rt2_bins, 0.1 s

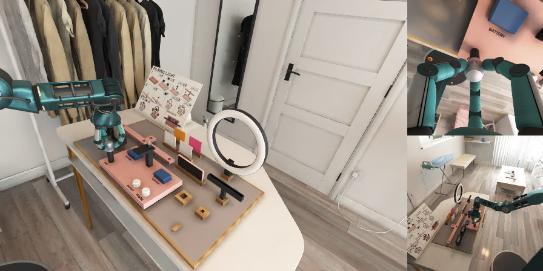R 489 268 123, 0 0 -100, 54 -84 0, 27, tips 0 -23 152, 18 11 151, -19 11 152. Base. Camera 672 -444 595, 21 84 -51, 98 -18 11

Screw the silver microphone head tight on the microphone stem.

0 128 128 128 127 128 85 234 128 129 128 128 128 128 128 128 128 128 128 128
